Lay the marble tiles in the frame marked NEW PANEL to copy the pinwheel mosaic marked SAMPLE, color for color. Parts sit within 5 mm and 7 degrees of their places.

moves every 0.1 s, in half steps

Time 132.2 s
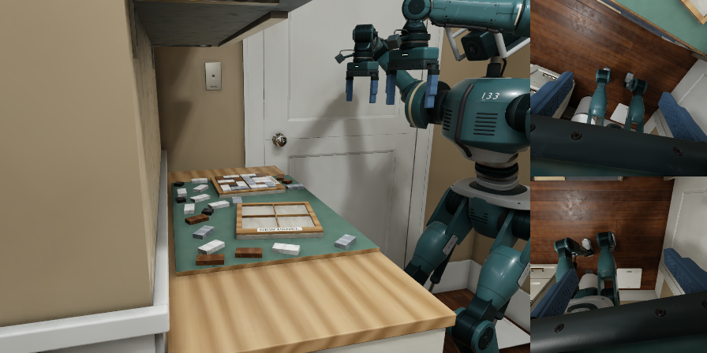C514 R584515591500600500454500589110e613469660 L588511490500600499454501589110e659470466

hold
B503501501
B509505504
B518510508
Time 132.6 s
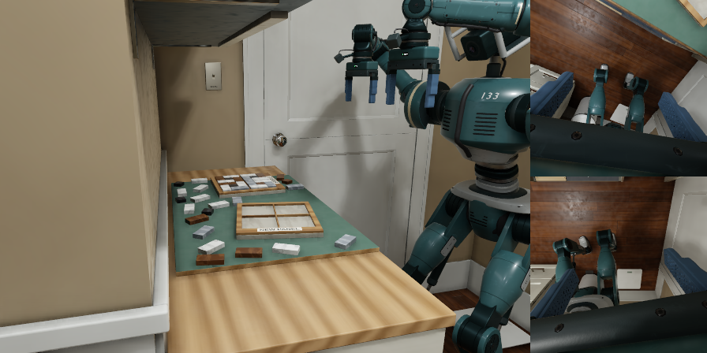C514 R582515589499600500453500588110e612469658 L587511488500600499453501588110e658470465

B528515511
B536519514
B543523517
B549527520
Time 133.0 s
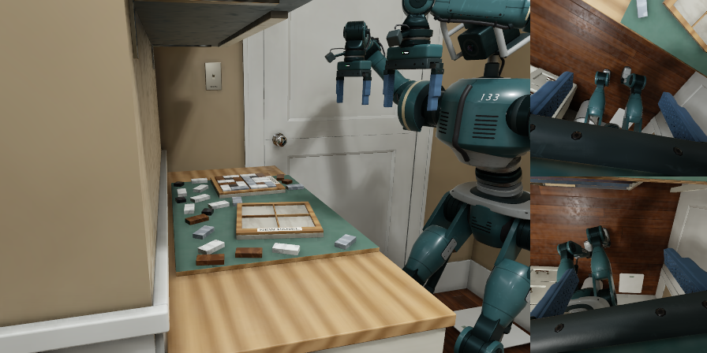C514 R571515568499600500449500586110e599470641 L580511467500600499449501586110e653470450

B554530522
B556531523
B557532524
B557532524
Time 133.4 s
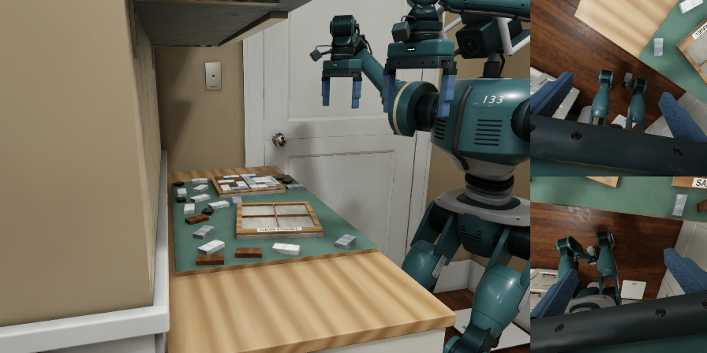C514 R555515535500600500443500582110e578469611 L572511436500600499443501582110e646470424

B557531523
B554529522
B550527520
B544524518
